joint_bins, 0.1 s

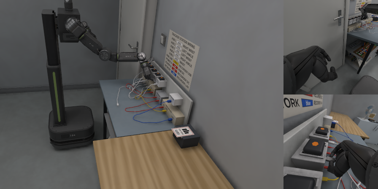R joints 45 14 14 50 -37 -71 100, 635 -510 124, 45 -12 -88, -28 -96 -1, 2, tips 9 29 90, 15 49 92, 6 38 53, -9 37 46, -18 35 42. L joints -51 40 45 131 95 -67 -9, 269 318 181, -14 -51 -85, -96 26 0, 11, tips 14 -23 90, 14 -56 91, 5 -36 62, -9 -34 56, -18 -33 50. Torso joints 781. Base. Camera 4 -1889 843, 32 81 -49, 94 -32 10

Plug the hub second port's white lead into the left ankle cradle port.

128 128 128 128 128 128 128 0 129 128 129 128 128 128 128 128 128 128 128 128 128 128 128 128 128 128 128 128 128 128 33 128 128 128 128 128 128 128 128 128 128 128 128 128 128 128 128 128 128 128
